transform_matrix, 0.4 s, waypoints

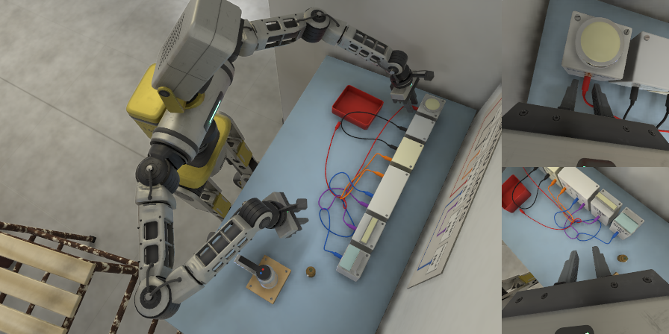R 406 -153 240, 37 38 -84, 71 -70 0, 27. L 621 411 45, 46 -8 -88, -16 -99 0, 27. Base. Camera 525 -426 1274, -27 32 -91, 92 37 -14
right matrix: 0.591 0.714 0.375 0.406 0.603 -0.700 0.382 -0.153 0.536 0.000 -0.844 0.240; gripper: 0.027
left matrix: 0.871 -0.161 0.464 0.621 -0.141 -0.987 -0.078 0.411 0.470 0.003 -0.883 0.045; gripper: 0.027
base: 0.000 0.000 0.000

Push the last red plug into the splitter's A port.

right matrix: 0.591 0.714 0.375 0.405 0.603 -0.700 0.382 -0.153 0.536 0.000 -0.844 0.240
left matrix: 0.881 -0.060 0.468 0.593 -0.053 -0.998 -0.030 0.403 0.469 0.002 -0.883 0.080
base: 0.000 0.000 -0.001
